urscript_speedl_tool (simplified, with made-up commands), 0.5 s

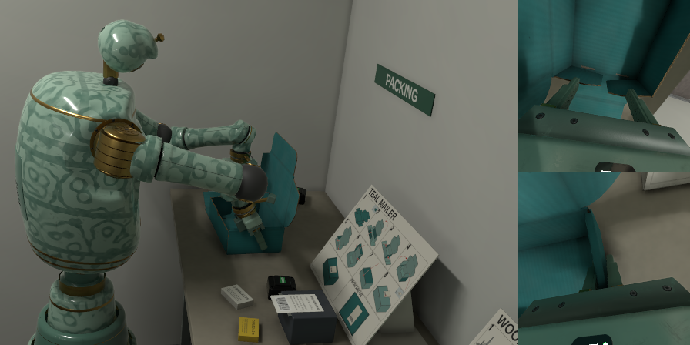R 92 838 1680, 46 88 11, 28 -3 -96, 12. L 3 780 1919, 1 100 0, -96 1 -27, 85. Base. Camera 869, 3 34 94, 100 -10 0

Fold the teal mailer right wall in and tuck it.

right: speedl(in_tool([-0.016, 0.000, 0.032, 0.00, 0.00, 0.00]), a=5)
right: rq_move(229)
left: speedl(in_tool([0.000, 0.000, -0.001, 0.00, 0.00, 0.00]), a=5)
left: rq_move(57)
set_base([0.000, 0.000, 0.000])
